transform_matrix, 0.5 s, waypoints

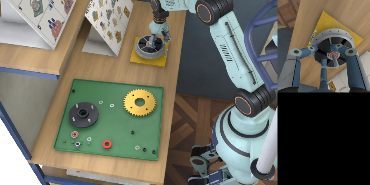R 389 -381 78, 1 -1 -100, 100 0 1, 39, tips 0 -27 147, 25 14 147, -24 14 146. Base. Camera 290 795 1255, 9 -59 -81, -98 -17 1
matrix: 0.003 1.000 0.007 0.389 1.000 -0.003 -0.008 -0.381 -0.008 0.007 -1.000 0.078; gripper: 0.039; thumb: 0.000 -0.027 0.147; index: 0.025 0.014 0.147; middle: -0.024 0.014 0.146
base: 0.000 0.000 0.000

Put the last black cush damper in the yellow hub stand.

matrix: 0.003 1.000 0.005 0.389 1.000 -0.003 -0.007 -0.381 -0.007 0.005 -1.000 0.077; gripper: 0.046; thumb: 0.000 -0.031 0.147; index: 0.029 0.016 0.146; middle: -0.028 0.016 0.146
